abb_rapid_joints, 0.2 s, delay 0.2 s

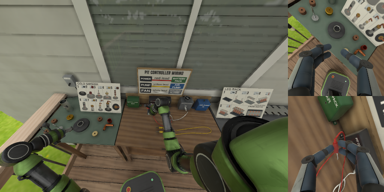R joints 7 7 110 26 -109 30, 599 -226 113, 69 2 -72, 59 -59 55, 9, tips 0 -13 144, 12 13 146, -12 13 146. L joints 36 4 132 58 -105 92, 498 369 231, 57 8 -82, 30 -95 12, 23, tips 0 20 145, 12 -20 147, -12 -20 147. Torso joints 677. Base. Head -17 46. Camera 110 -24 824, 66 -21 -72, -30 -95 0
T_ROB_R: MoveAbsJ [7.4,7.4,109.7,26.0,-109.0,29.8], vmax, fine, tool0;
T_ROB_R: g_MoveTo 9.0;
T_ROB_R: Set_thumb [0.0,-13.3,143.7];
T_ROB_R: Set_index [11.5,12.6,145.9];
T_ROB_R: Set_middle [-11.5,12.9,145.8];
T_ROB_L: MoveAbsJ [36.4,3.9,131.6,57.5,-105.0,92.3], vmax, fine, tool0;
T_ROB_L: g_MoveTo 23.2;
T_ROB_L: Set_thumb [0.0,20.4,145.1];
T_ROB_L: Set_index [11.5,-19.8,146.6];
T_ROB_L: Set_middle [-11.5,-19.8,146.6];
Set_torso [677.2];
Set_base [0.0,0.0,0.0];
Set_head [-17.3,45.9];

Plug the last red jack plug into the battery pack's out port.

T_ROB_R: MoveAbsJ [1.8,10.7,105.4,19.1,-109.7,12.4], vmax, fine, tool0;
T_ROB_R: g_MoveTo 0.0;
T_ROB_R: Set_thumb [0.0,-8.0,141.8];
T_ROB_R: Set_index [11.5,7.5,144.0];
T_ROB_R: Set_middle [-11.5,7.5,143.9];
T_ROB_L: Set_thumb [0.0,20.7,145.2];
T_ROB_L: Set_index [11.5,-20.0,146.1];
T_ROB_L: Set_middle [-11.5,-20.0,146.1];
Set_base [0.1,0.0,0.0];
